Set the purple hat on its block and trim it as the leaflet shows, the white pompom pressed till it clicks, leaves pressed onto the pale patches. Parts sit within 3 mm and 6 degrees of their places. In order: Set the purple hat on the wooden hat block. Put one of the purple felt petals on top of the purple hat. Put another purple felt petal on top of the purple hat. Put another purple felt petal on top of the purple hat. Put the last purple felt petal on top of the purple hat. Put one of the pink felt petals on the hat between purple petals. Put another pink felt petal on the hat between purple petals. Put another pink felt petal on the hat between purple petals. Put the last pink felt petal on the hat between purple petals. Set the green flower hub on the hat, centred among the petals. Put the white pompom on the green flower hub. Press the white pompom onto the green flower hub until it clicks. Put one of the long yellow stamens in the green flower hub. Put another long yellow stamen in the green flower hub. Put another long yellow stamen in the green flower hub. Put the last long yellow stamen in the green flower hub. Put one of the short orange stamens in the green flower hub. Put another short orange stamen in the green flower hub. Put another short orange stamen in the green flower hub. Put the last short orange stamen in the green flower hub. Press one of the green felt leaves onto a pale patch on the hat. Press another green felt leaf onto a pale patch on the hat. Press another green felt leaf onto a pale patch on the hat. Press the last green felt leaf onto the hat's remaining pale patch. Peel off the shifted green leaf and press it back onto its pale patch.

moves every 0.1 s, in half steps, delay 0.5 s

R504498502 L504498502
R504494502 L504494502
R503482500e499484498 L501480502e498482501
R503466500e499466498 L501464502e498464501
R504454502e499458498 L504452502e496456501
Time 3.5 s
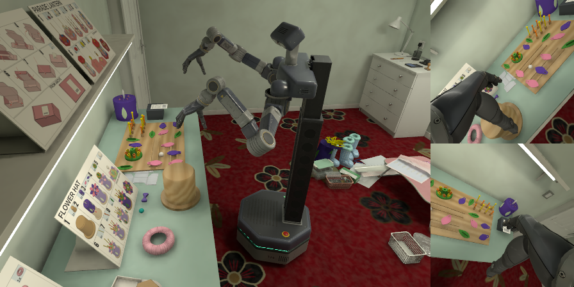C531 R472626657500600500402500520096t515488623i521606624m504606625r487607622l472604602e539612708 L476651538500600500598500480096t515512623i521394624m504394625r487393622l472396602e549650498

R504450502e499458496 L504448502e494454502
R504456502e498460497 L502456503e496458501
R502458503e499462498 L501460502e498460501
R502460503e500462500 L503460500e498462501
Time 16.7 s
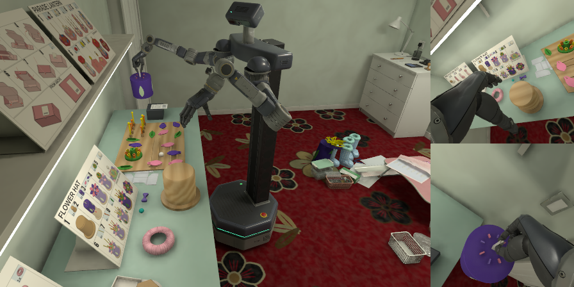C531 R369652751500600500400500490001t515534624i516556626m506544573r490540565l479539559e466627741 L483630510500600500593500536096t515512623i521394624m504394625r487393622l472396602e567629515

R537484408499470498500
R538486410499470498500
R541490410497470500500e495510494
R542494412498470501500e495510494
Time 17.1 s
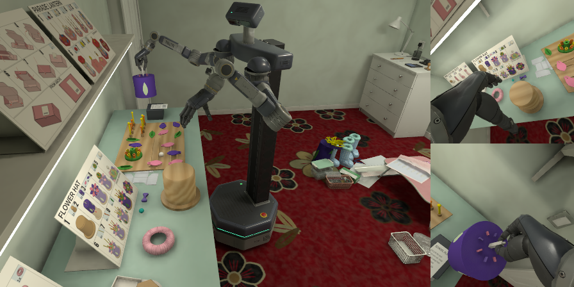C531 R379644731500600500404500472001t515534624i516556626m506544573r490540565l479539559e471630744 L483630510500600500593500536096t515512623i521394624m504394625r487393622l472396602e566629515

R544496415500470500500e489510488
R546500417499470498500e488510487
R547504416499470498500e491514487
R550508419499470498500e488516484
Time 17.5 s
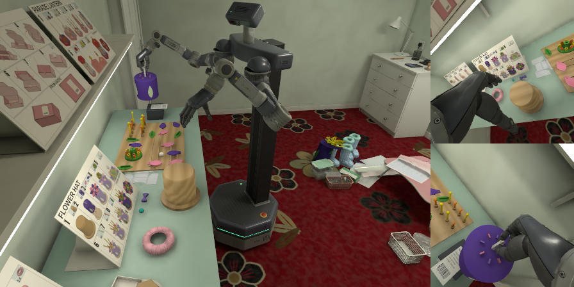C531 R387641712500600500413500451001t515534624i516556626m506544573r490540565l479539559e470633743 L483630510500600500593500536096t515512623i521394624m504394625r487393622l472396602e567629515

R551510421500470500500e487518482
R549514422500470500500e486516481
R549520422499470498500e486520478
R549524422499470498500e485520476
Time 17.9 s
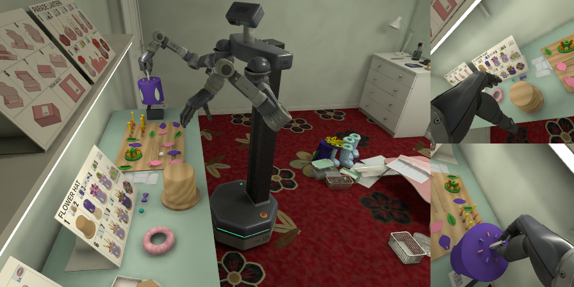C531 R397641693500600500426500432001t515534624i516556626m506544573r490540565l479539559e469636741 L483630510500600500593500536096t515512623i521394624m504394625r487393622l472396602e567629515

R546526421500470500500e484518475
R544526421498472501500e481516471
R541526420497478500500
R540526423499486498500
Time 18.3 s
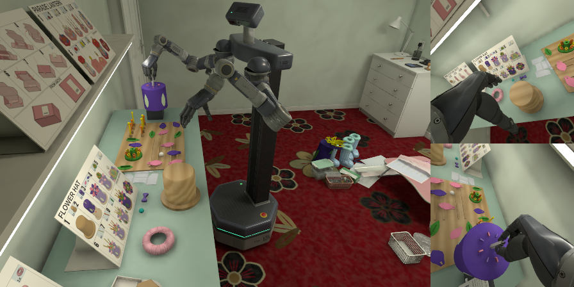C531 R408644674500600501444501417001t515534624i516556626m506544573r490540565l479539559e466640737 L483630510500600500593500536096t515512623i521394624m504394625r487393622l472396602e567629515

R536520434500494500500
R529512451
R518504474
hold
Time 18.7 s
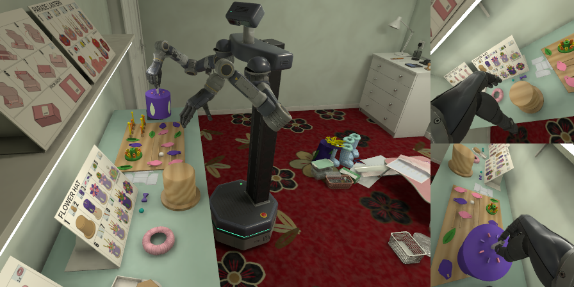C531 R416650659500600500462500408001t515534624i516556626m506544573r490540565l479539559e463643732 L483630510500600500593500536096t515512623i521394624m504394625r487393622l472396602e567629515

hold
hold
hold
hold
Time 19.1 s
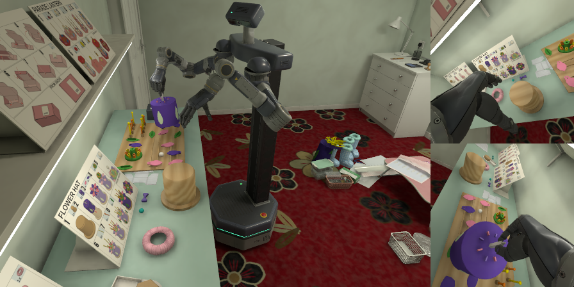C531 R425655643500600500468501405001t515534624i516556626m506544573r490540565l479539559e459646725 L483630509500600500593500536096t515512623i521394624m504394625r487393622l472396602e567629515

R501500504
R499500506
hold
hold
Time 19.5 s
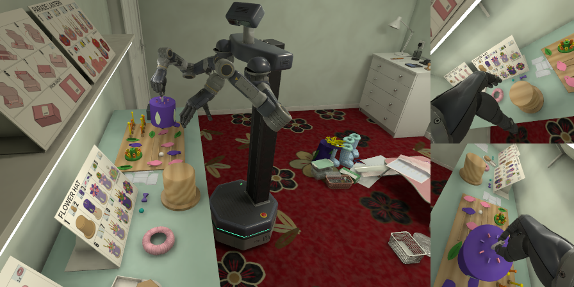C531 R425655643500600500468500405001t515534624i516556626m506544573r490540565l479539559e459646725 L483630510500600500593500536096t515512623i521394624m504394625r487393622l472396602e567629515

hold
B500503500
B501510500
B502521500
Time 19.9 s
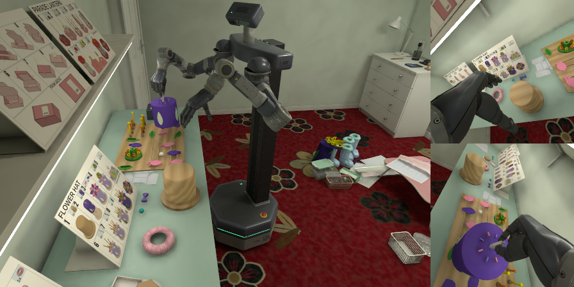C531 R424655643500600500468500405001t515534624i516556626m506544573r490540565l479539559e460646726 L483630510500600500593500536096t515512623i521394624m504394625r487393622l472396602e567629515

B503532501
B504541501
B505548501
B506554501
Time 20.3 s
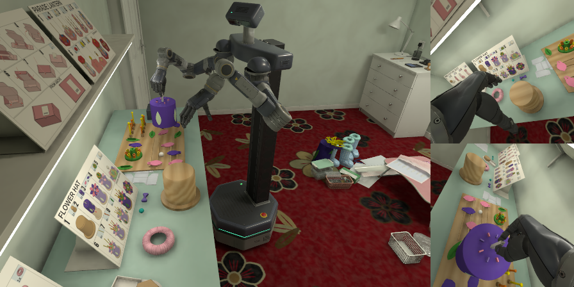C531 R424655643501600500468500405001t515534624i516556626m506544573r490540565l479539559e460646724 L483630509500600500593500536096t515512623i521394624m504394625r487393622l472396602e567629513

B506558501
B506559501
B506558501
B506556501
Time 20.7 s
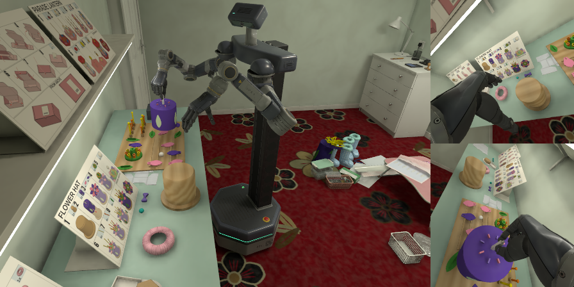C531 R429655627501600500468500405001t515534624i516556626m506544573r490540565l479539559e464646706 L487630494500600500593500536096t515512623i521394624m504394625r487393622l472396602e572629496

B505551501
B505544501
B504536500
B503527500
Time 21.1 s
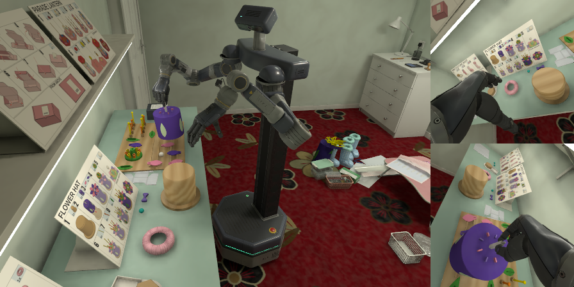C531 R435655605501600500468500405001t515534624i516556626m506544573r490540565l479539559e469646687 L494630471500600500593500536096t515512623i521394624m504394625r487393622l472396602e577629477

B502516500
B501506500
hold
hold
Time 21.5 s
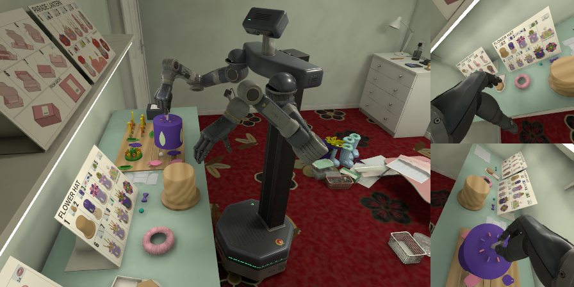C531 R441655581500600501469501405001t515534624i516556626m506544573r490540565l479539559e475646665 L501630448500600501593500537096t515512623i521394624m504394625r487393622l472396602e584629455

hold
hold
hold
hold
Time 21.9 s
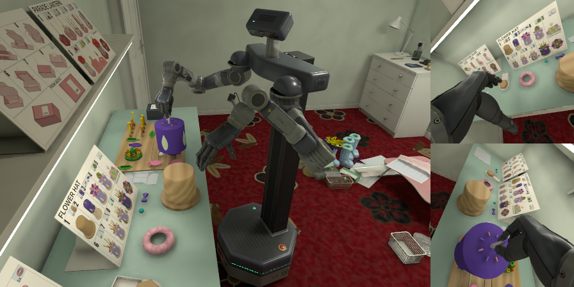C531 R443655574500600500469500405001t515534624i516556626m506544573r490540565l479539559e478646657 L502630441500600501593500536096t515512623i521394624m504394625r487393622l472396602e586629447

hold
hold
R503486500
R504470495
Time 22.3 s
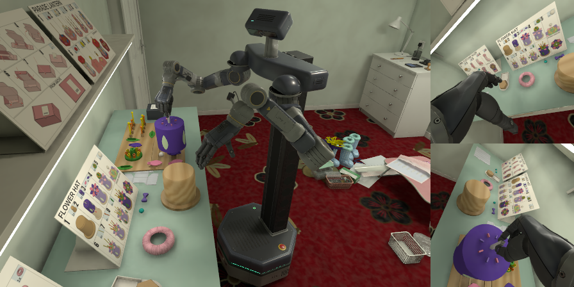C531 R443655574500600500469500405001t515534624i516556626m506544573r490540565l479539559e477646657 L502630441500600500593500536096t515512623i521394624m504394625r487393622l472396602e586629447

R505460486
R509454478
R513452463
R515452449
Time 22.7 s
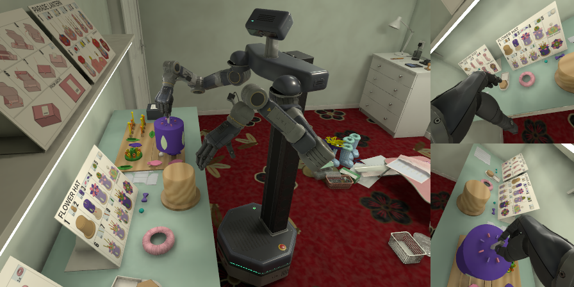C531 R443654574501600500469500405001t515534624i516556626m506544573r490540565l479539559e477645657 L502630441500600500593500536096t515512623i521394624m504394625r487393622l472396602e586629447

R518454437e464452454
R521458427e465452446
R522464422e468458436
R522470419e473464433
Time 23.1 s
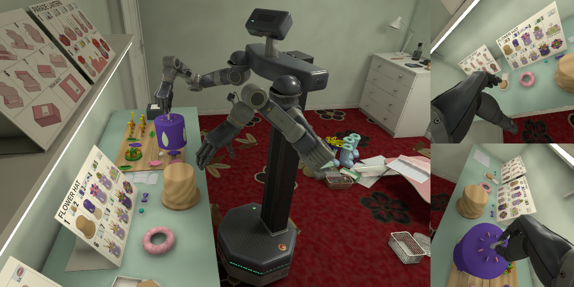C531 R444645570500600500468500405001t515534624i516556626m506544573r490540565l479539559e471638652 L502630441500600500593500536096t515512623i521394624m504394625r487393622l472396602e586629447

R524476418e478464429
R524480418e483468433
R524484418
R524486418
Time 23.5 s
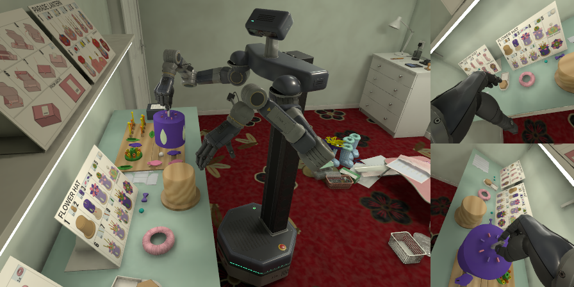C531 R448636555501600501469501405001t515534624i516556626m506544573r490540565l479539559e464628640 L502630441500600500593500536096t515512623i521394624m504394625r487393622l472396602e586629447

R523490416
R524494418
R523498423e506480431
R521502430e509484444
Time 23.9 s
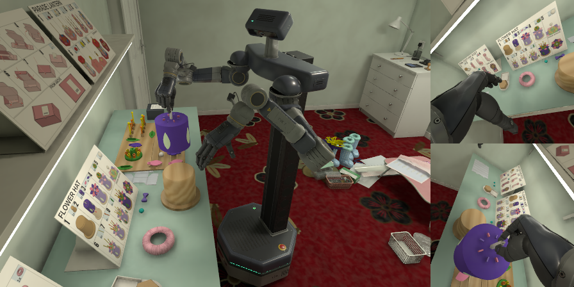C531 R453631536501600501469501405001t515534624i516556626m506544573r490540565l479539559e460620624 L502630441500600500593500536096t515512623i521394624m504394625r487393622l472396602e586629447

R516506441
R514510452498502501500
R511512465
R508516477
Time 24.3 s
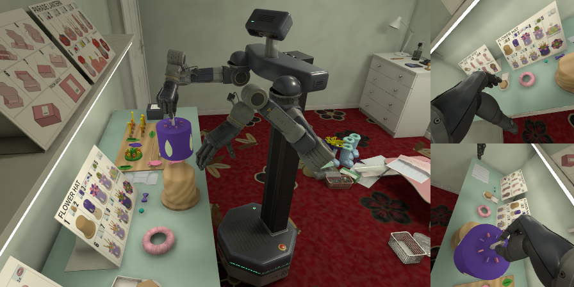C531 R457629519501600501469501405001t515534624i516556626m506544573r490540565l479539559e460617611 L502630441500600500593500536096t515512623i521394624m504394625r487393622l472396602e586629447

R506514491
R502510499
R501504502498500501500
hold
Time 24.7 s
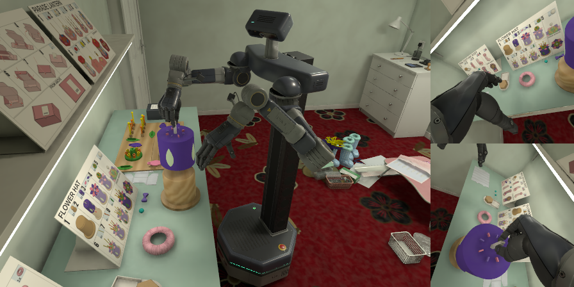C531 R461632503500600501468501405001t515534624i516556626m506544573r490540565l479539559e462615597 L502630441500600500593500536096t515512623i521394624m504394625r487393622l472396602e586629447

hold
hold
hold
hold
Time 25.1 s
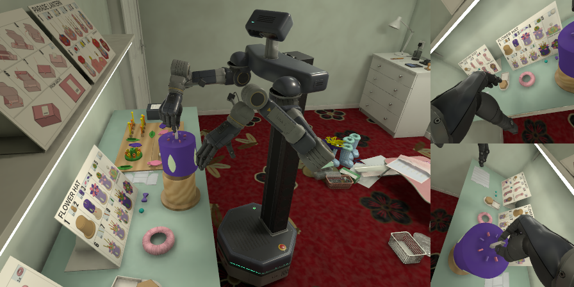C531 R462635500500600500468500405001t515534624i516556626m506544573r490540565l479539559e462616596 L502630441500600500593500536096t515512623i521394624m504394625r487393622l472396602e586629447

R502498506
hold
hold
hold
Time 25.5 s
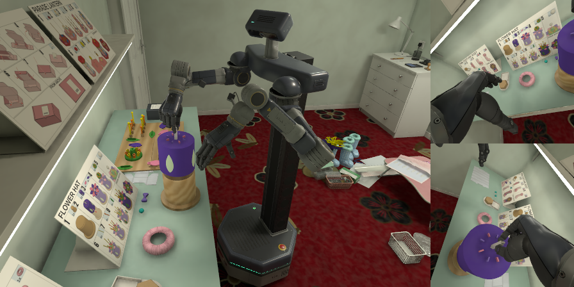C531 R462635500500600500468500405001t515534624i516556626m506544573r490540565l479539559e462616596 L502630441500600500593500536096t515512623i521394624m504394625r487393622l472396602e586629447

R503504500
R502512499498500501500
R502516499
R503514500500500503500
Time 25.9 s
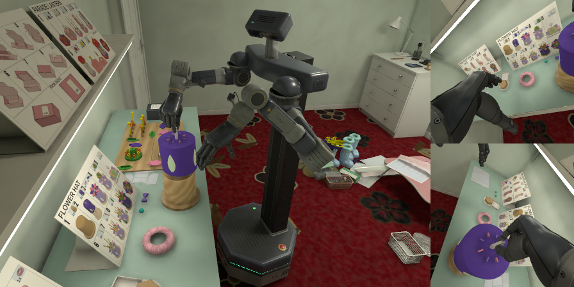C531 R462635501500600500468500405001t515534624i516556626m506544573r490540565l479539559e462616596 L502630441500600500593500536096t515512623i521394624m504394625r487393622l472396602e586629447

R503508500
hold
hold
hold
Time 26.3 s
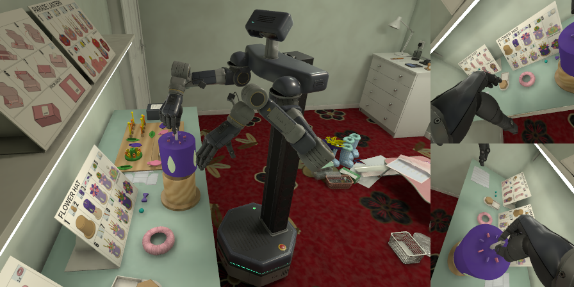C531 R462636500500600500468499405001t515534624i516556626m506544573r490540565l479539559e462617596 L502630441500600500593500536096t515512623i521394624m504394625r487393622l472396602e586629447

R501496504496500498500
R501496504492502496500
hold
hold
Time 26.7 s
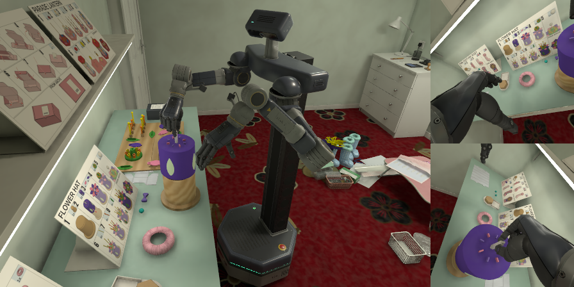C531 R462638499498600499468499405001t515534624i516556626m506544573r490540565l479539559e462618596 L502630441500600500593500536096t515512623i521394624m504394625r487393622l472396602e586629447

hold
hold
hold
R501498504499498498500
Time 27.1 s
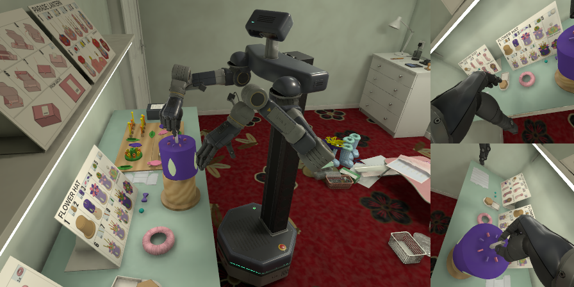C531 R462638499500600497467497406001t515534624i516556626m506544573r490540565l479539559e462620598 L502630441500600500593500536096t515512623i521394624m504394625r487393622l472396602e586629447

R500500503499498496500
R500500503
R502498503499500498500
R502498503
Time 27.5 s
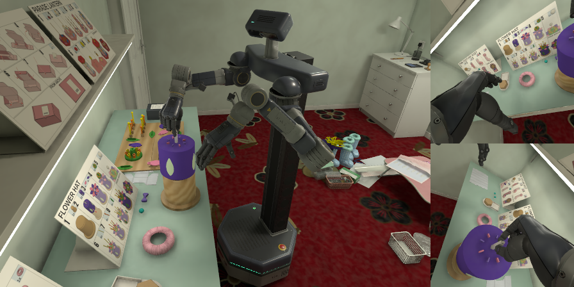C531 R462638499500600496467496406001t515534624i516556626m506544573r490540565l479539559e462620598 L502630441500600500593500536096t515512623i521394624m504394625r487393622l472396602e586629447

hold
R501500504
R501506504
R498514504500500497500
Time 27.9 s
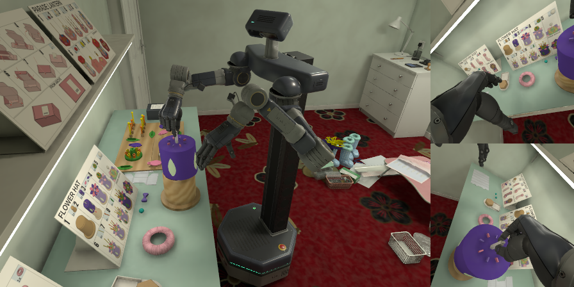C531 R462638499502600496468497405001t515534624i516556626m506544573r490540565l479539559e462620598 L502630441500600500593500536096t515512623i521394624m504394625r487393622l472396602e586629447

R500518503e500504503
R501522504
R501524504
R500524503
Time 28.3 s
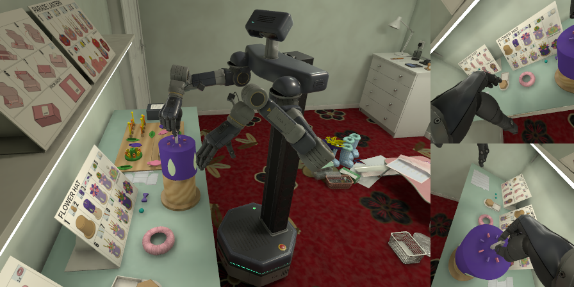C531 R462638499503600495468497405001t515534624i516556626m506544573r490540565l479539559e462621598 L502630441500600500593500536096t515512623i521394624m504394625r487393622l472396602e586629447

R502512503m500500499
Rt500501500
R502498503t500504501i501496500m500500502r500500501l500500501
hold
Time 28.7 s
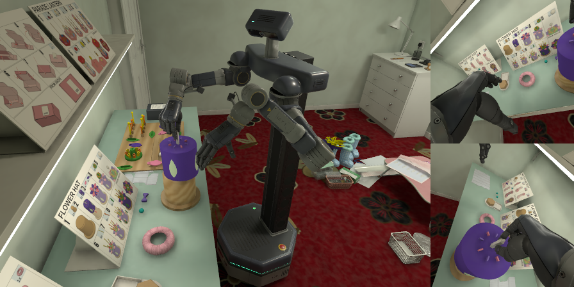C531 R462643500504600496468497405000t515535624i516555626m506544573r490540565l479539559e462623599 L502630441500600500593500536096t515512623i521394624m504394625r487393622l472396602e586629447

Rt500505500
Rt500503499i500497499
Rt500503499m500500499l501500499
Rr500500499
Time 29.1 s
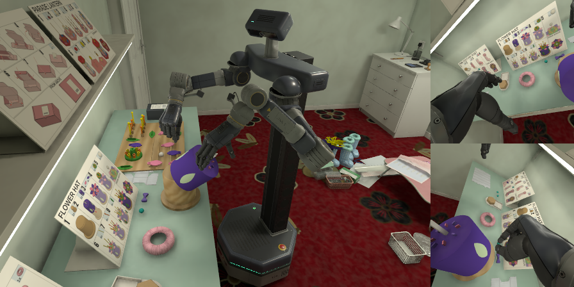C531 R462646500504600496468497405000t515536624i516554625m506544572r490540565l479539559e462624600 L502630441500600500593500536096t515512623i521394624m504394625r487393622l472396602e586629447

Rm500500498
hold
hold
hold
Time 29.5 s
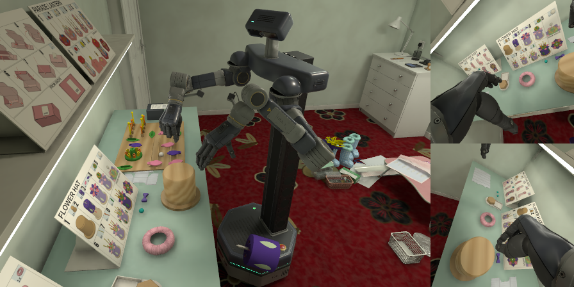C531 R462646500504600496468497405000t515539625i517552626m506544574r490540566l478539559e462624599 L502630441500600500593500536096t515512623i521394624m504394625r487393622l472396602e586629447

B494500500
Rr500501499 B500500500
hold
hold
hold
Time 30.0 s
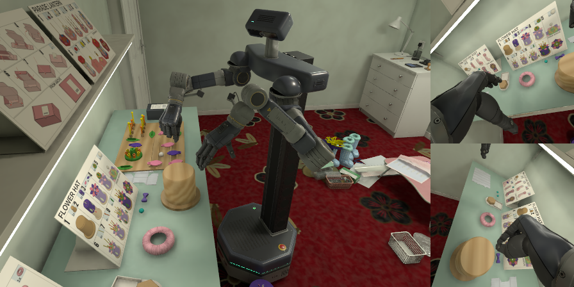C531 R462646500504600496468497405000t515539625i517551626m506544572r490540565l479539559e462624599 L502630441500600500593500536096t515512623i521394624m504394625r487393622l472396602e586629447

hold
hold
hold
hold
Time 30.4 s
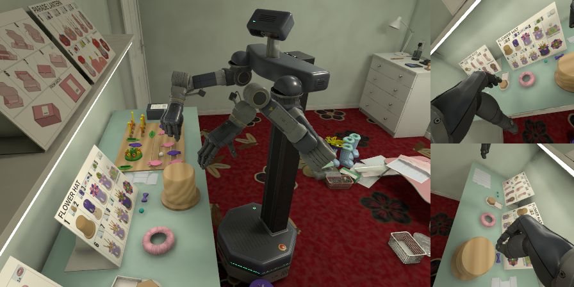C531 R463645500504600496468497405000t515539625i517551626m506544572r490541564l479539558e462624599 L503629441500600500593500537096t515512623i521394624m504394625r487393622l472396602e586629447

hold
hold
hold
hold
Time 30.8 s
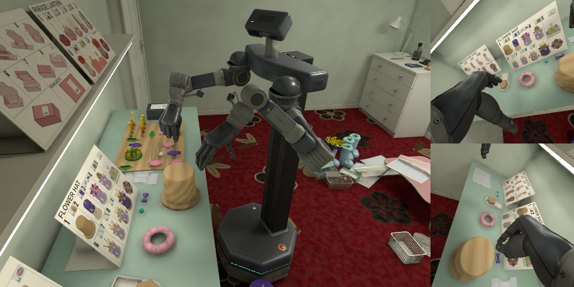C531 R462645500504600496468497405000t515539625i517551626m506544572r490541564l479539558e462624599 L503630441500600500593500536096t515512623i521394624m504394625r487393622l472396602e586629447

hold
hold
hold
hold
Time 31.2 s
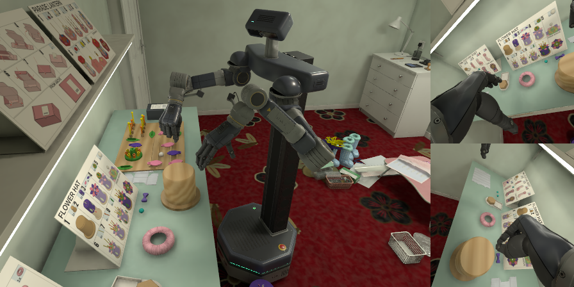C531 R461646499504600496468497405000t515539625i517551626m506544572r490541564l479539558e462624599 L502630441500600500593500536096t515512623i521394624m504394625r487393622l472396602e586629447

R501502504 L502502503
R502508503e500512497 L502508503e497510500
R502516503e500518497 L502516503e497518500
R501522502e500524497 L501522504e497524500
R500528503e500530497 L500526503e497528500
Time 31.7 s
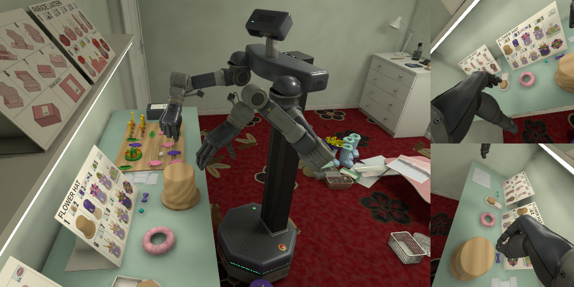C531 R462646500504600496468497405000t515539625i517551626m506544572r490541564l479539558e462624599 L502630441500600500593500536096t515512623i521394624m504394625r487393622l472396602e586629447

R502534503e500536500 L501532502e497534500
R502538503e500538500 L502538503e498540501
R501540504e500540500 L502542503e501542502
R501542504e500542500 L502542503e500542500
